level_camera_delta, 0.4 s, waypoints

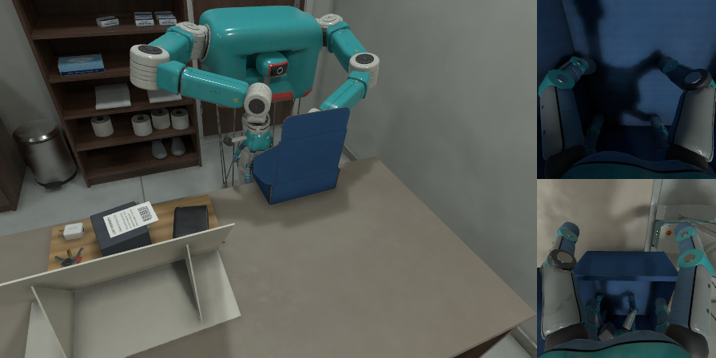R 4 613 772, 3 100 0, 37 -1 93, 126, tips 0 -73 123, 73 0 123, 0 71 124, -73 0 123. L 174 697 814, 0 100 0, -93 0 38, 96, tips 0 55 123, 53 0 123, 0 -55 123, -56 0 123. Base. Camera 1531, 4 65 76, 100 -6 0

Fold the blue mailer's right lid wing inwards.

R420480470504497466500t500499500i500500500m500502499r499500500 L500514501499500501499t500499500i506500501m500501501r505500502 B500500500
